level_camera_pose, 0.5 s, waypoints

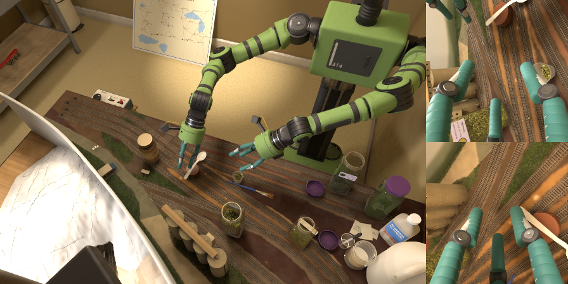R -159 957 545, -32 76 -56, -56 33 76, 36. L 36 920 534, -77 64 -4, 36 48 80, 57. Camera 1069, -5 83 55, 100 6 0
R460739386468576444444533576036 L509730384423564496536548580057

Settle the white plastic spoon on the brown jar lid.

R459752383477589462448522583036 L509730383
